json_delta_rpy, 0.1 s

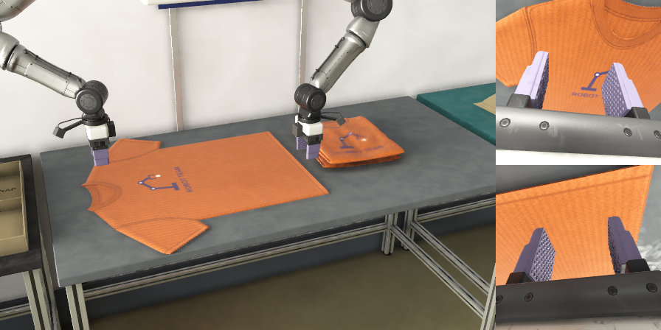R -133 -312 907, 0 0 -100, -100 -2 0, 60. L -111 310 985, 0 0 -100, 100 0 0, 60. Base. Camera -1640 406 1718, 84 -29 -46, -33 -94 -1

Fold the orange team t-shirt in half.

{"right": {"position": {"x": -0.4, "y": -0.3, "z": -5.8}}, "left": {"position": {"x": -2.1, "y": -0.2, "z": -11.9}}}
